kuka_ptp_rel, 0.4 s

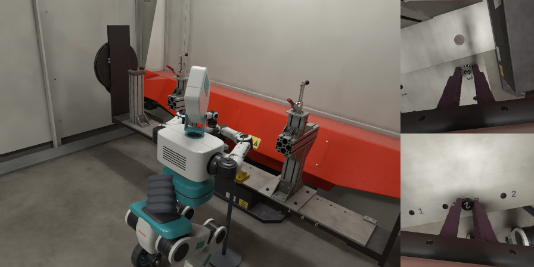R joints 92 -17 -102 52 -80 81 86, 472 133 35, 0 0 -100, -32 -95 0, 23. L joints 89 28 -97 37 96 -84 -88, 631 347 34, 0 0 -100, 99 -10 0, 23. Torso joints 41. Base. Camera -952 -945 1043, 68 61 -41, 69 -72 7

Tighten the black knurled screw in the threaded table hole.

R: PTP_REL {A1 0.70, A2 -0.10, A3 -1.90, A4 0.27, A5 1.74, A6 -1.42, A7 51.53}
R: GRIP(13.5)
L: PTP_REL {A1 -1.10, A2 0.05, A3 2.56, A4 0.03, A5 -2.28, A6 -0.39, A7 -51.41}
L: GRIP(14.4)
SET_torso({t1 2.8})
